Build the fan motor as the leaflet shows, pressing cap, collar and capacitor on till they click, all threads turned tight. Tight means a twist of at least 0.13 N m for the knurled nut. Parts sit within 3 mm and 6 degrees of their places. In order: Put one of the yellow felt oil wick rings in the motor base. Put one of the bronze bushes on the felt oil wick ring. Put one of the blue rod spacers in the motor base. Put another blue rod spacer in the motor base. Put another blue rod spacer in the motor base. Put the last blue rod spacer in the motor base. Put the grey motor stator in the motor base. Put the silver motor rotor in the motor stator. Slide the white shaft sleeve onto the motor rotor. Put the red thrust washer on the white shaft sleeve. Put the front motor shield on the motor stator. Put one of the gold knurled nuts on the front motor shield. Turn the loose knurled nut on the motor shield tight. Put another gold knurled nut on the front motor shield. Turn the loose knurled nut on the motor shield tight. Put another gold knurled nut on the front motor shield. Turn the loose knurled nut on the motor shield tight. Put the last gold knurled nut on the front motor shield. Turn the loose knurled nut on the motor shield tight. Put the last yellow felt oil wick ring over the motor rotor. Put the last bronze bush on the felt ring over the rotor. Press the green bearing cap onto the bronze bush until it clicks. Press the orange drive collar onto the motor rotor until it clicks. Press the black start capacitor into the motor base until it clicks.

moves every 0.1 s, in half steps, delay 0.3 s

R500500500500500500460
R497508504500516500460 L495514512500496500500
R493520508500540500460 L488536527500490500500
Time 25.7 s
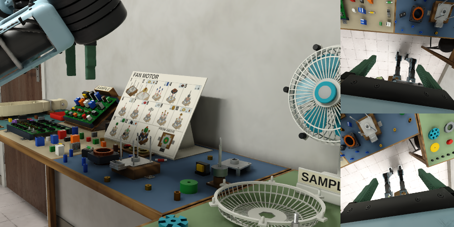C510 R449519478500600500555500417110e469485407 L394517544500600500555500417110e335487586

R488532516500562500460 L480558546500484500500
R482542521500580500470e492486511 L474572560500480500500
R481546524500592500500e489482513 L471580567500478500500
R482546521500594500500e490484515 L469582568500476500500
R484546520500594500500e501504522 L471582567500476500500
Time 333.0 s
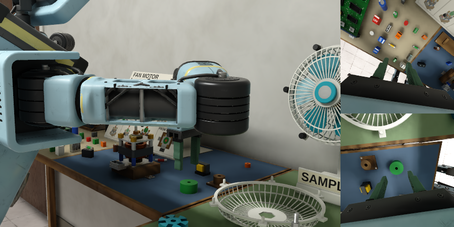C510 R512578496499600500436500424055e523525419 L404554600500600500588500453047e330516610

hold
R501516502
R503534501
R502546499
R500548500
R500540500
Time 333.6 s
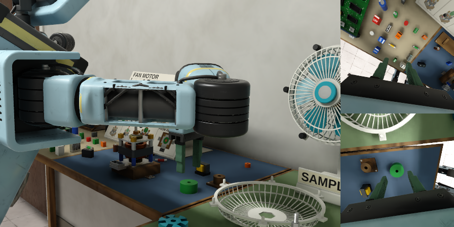C510 R513580495499600500435500424055e523526418 L404554600500600500588500453047e330516610

R500528500
R500514500
hold
hold
R500500500500502500460
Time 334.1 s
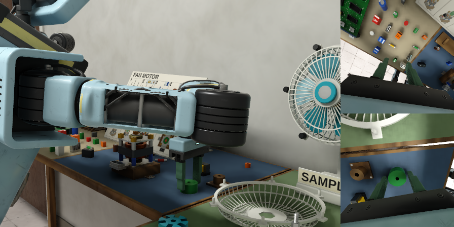C510 R513591495499600500436500424055e523530419 L404554600500600500588500453047e330516610

R500500500500502500460
R500500500500500500460
R500500500500500500490
R500500500500500500490
R500500500500500500490
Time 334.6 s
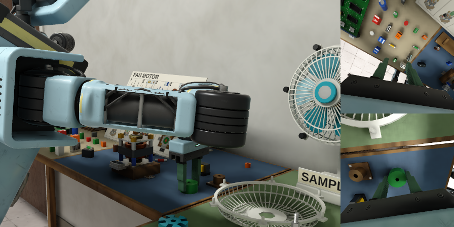C510 R513591495499600500435500424045e523531419 L404554600500600500588500453047e330516610

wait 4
R500468500e500482500
R498436501e501468502
R488414511
R474410523500502500500
R458416544500504500500
R442430560498506501500
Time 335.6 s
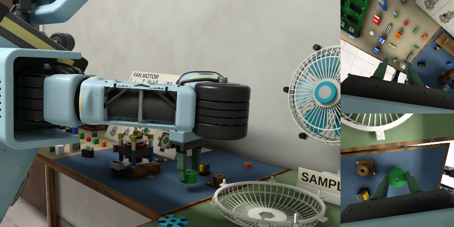C510 R513582495499600500435500424045e523527418 L404554600500600500588500453047e330515610

R436436565498506501500
R434436566500506500500e500456591
R434436566502506499500
R434438566500506500500
R432444567500508500500
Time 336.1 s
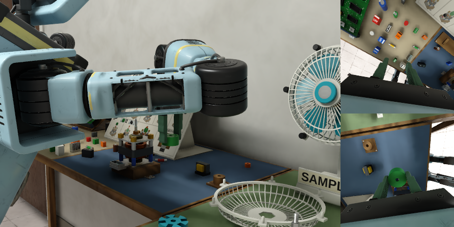C510 R499561509499600499432499427045e525519435 L404554600500600500588500453047e330516610

R433456569500508500500
R438484562501506502500
R448512551501504502500
R471534530e489506534
R490540510
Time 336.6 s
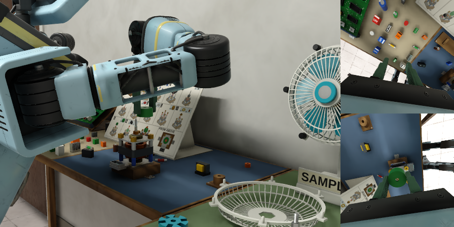C510 R481547528500600499427499432045e520507460 L404554600500600500588500453047e330516610

R500528500
hold
hold
hold
hold
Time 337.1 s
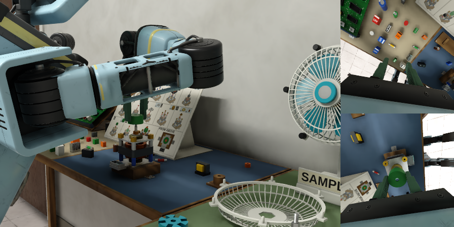C510 R475554533499600500426499433045e517509469 L404554600500600500588500453047e330515610

R500510500500502500500
R500520500
R499528498
R499530498
R500526500
R500520500
hold
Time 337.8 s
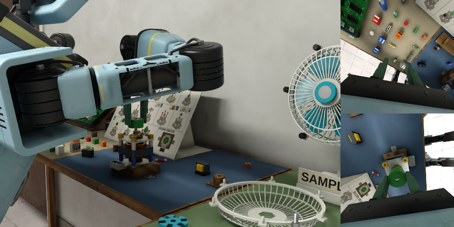C510 R475558533499600500425499433045e518511469 L404554600500600500588500453047e330515610

R500504500
hold
hold
R500510500
R500520500
R500522500
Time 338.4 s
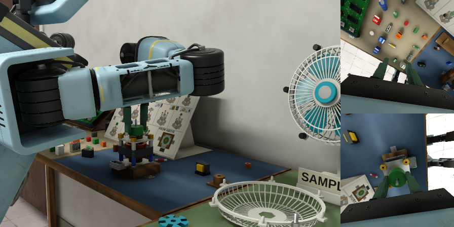C510 R475562533499600500425499433045e518514469 L404554600500600500588500453047e330515610

R500520500
R500522500
R498526501
R498528501
hold
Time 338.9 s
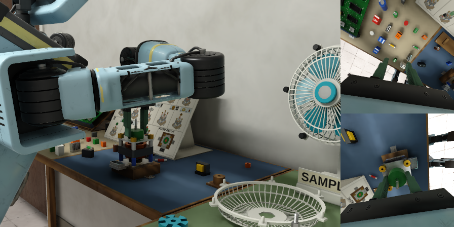C510 R475565533500600500425500433045e518515469 L404553600500600500588500453047e330515610

hold
R500518500
R500508500
R500502500
R498496501
R498494501
hold
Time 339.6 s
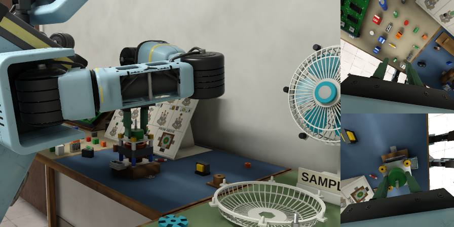C510 R475565533500600500425500434045e518516469 L404554600500600500588500453047e330516610

hold
R500494500498500501510
R500494500498500501508
hold
hold
hold
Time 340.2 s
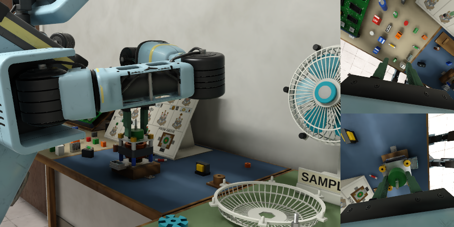C510 R475565533499600500425500434053e518516469 L404554600500600500588500453047e330515610

hold
R500470500
R500440500
R498424501e493456499
R502430499500498500475e491458500
R520456503499490498500
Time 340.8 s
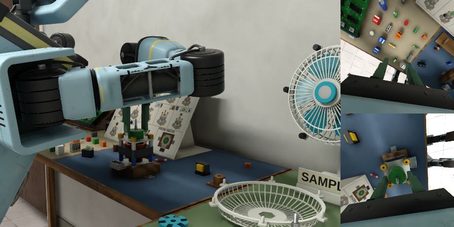C510 R475560533499600500425499434053e518514469 L404554600500600500588500453047e330515610

R542488506498480497500
R562504509495472496500
R575510511495464496500
R588522515496458493500
R596534516496454493500
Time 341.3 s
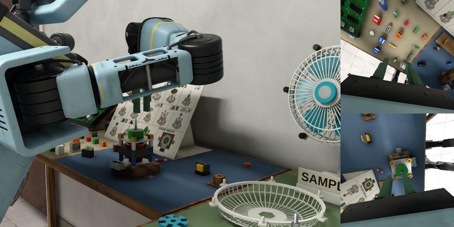C510 R481548534501600499433500426028e517507468 L404554600500600500588500453047e330515610

R601542517497452490500
R604544518497450490500
R605542520499448489500e504514495
R605542520500448491500
R605540520501450490500
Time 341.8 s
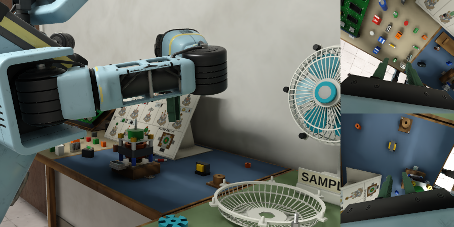C510 R507556538508600497468500405028e519513466 L404554600500600500588500453047e330515610

R605540520501450490500
R603542521501450490500
R602542523503450489500
R602542523506450490500
R597538522506452490500
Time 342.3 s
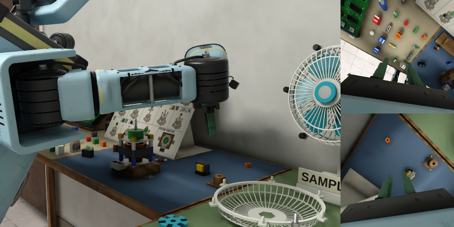C510 R535568543517599502515499401028e520518465 L404554600500600500588500453047e330516610

R577530519505460493500
R554520516504472495500
R527512508503486496500
hold
hold
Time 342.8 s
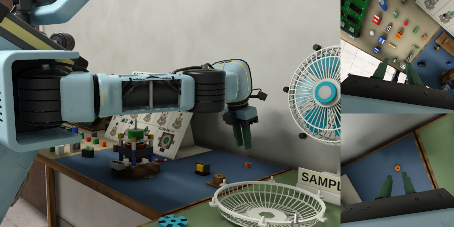C510 R559578548520597513553500415028e519524469 L404554600500600500588500453047e330516610

hold
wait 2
R501498502
R499498503
hold
hold
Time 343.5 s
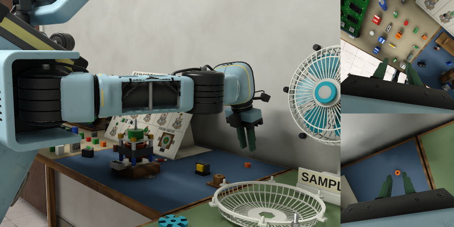C510 R561579549521597514556500417028e519525470 L404554600500600500588500453047e330516610

hold
R501518502
R502538503
R501552502
R500552500
R500542500
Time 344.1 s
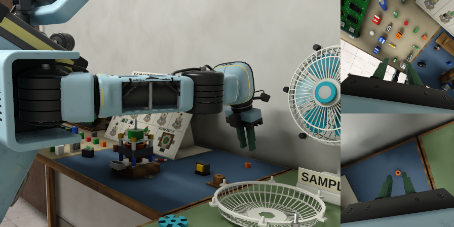C510 R561580549521597515556500417028e518526470 L404554600500600500588500453047e330516610

R498530501
R498514501
R500506500
hold
R500500500500500500472
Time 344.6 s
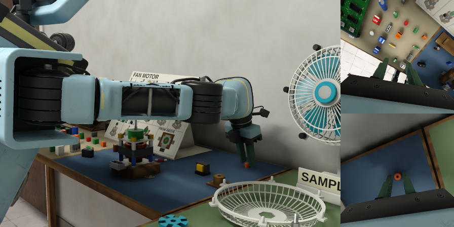C510 R561591549521597514556500417028e518531471 L404554600500600500588500453047e330516610

hold
hold
hold
hold
hold
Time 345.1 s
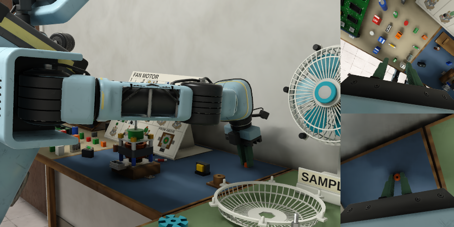C510 R561592549521597514556500417016e518532471 L404554600500600500588500453047e330516610

R500472500
R497444499
R490424499
R477420495
R449432490
R421452485
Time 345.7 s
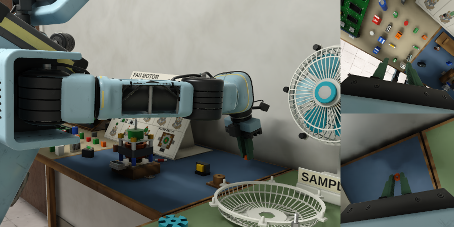C510 R561584549521597515556500417016e518529471 L404554600500600500588500453047e330516610

R407464481
R405464482e508476466
R405466482e505472472
R403464481
R403466481
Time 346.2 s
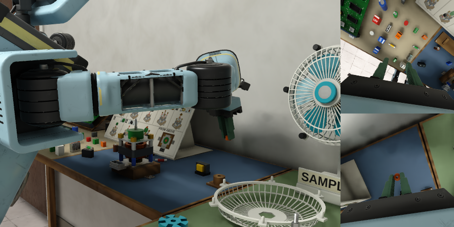C510 R543569546522596515556500417016e521521462 L404554600500600500588500453047e330516610

R403466483
R403466483
R403466481
R403464483
R402464484
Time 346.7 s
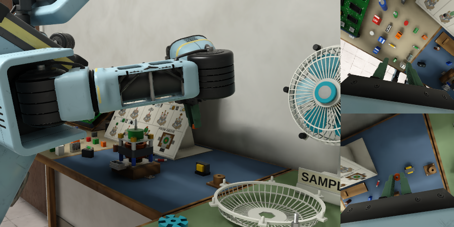C510 R517559541522597515556500417016e522514457 L404554600500600500588500453047e330516610

R403466483
R411468483
R423480485e485474527
R437494489e486478524
R451506490e490490519
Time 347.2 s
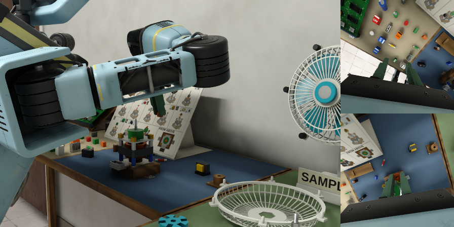C510 R491549536521597515556500417016e520508462 L404554600500600500588500453047e330516610

R461512492500500500500
R477508496
R491504500
hold
hold
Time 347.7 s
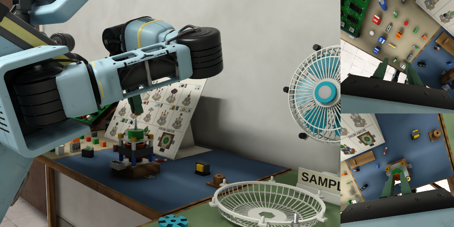C510 R476549533521597515556500417016e516503468 L404554600500600500588500453047e330515610

hold
R500508500
R499516498
R499518498500498500500
R500514500
R500510500
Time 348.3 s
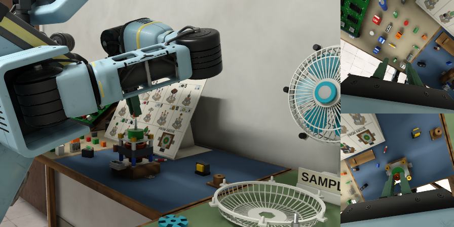C510 R475551533521597514556500417016e516504469 L404554600500600500588500453047e330515610

hold
hold
hold
R501514502
R501528502
R501528502
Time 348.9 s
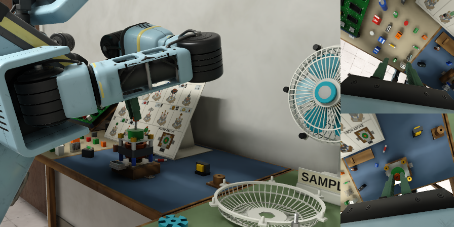C510 R475553533521597515557500418016e517506469 L404554600500600500588500453047e330515610

R501522502
R501526502
R501532502
R501532502
hold
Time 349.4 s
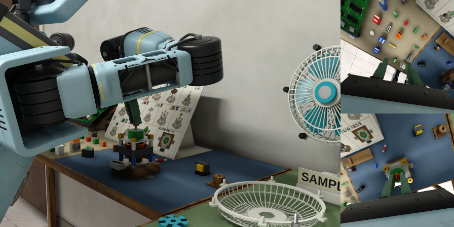C510 R476557533522596515557500418016e517508469 L404553600500600500588500453047e330515610

hold
R501516502
R500506500
R500496500
R498488501
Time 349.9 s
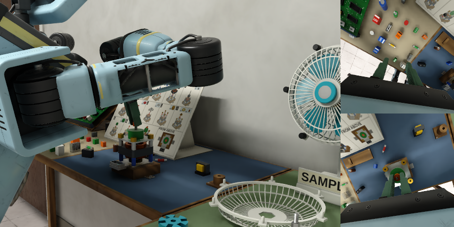C510 R476557533522596516557500418016e517508469 L404554599500600500588500453047e330515610

hold
R498492501
hold
hold
R498500501
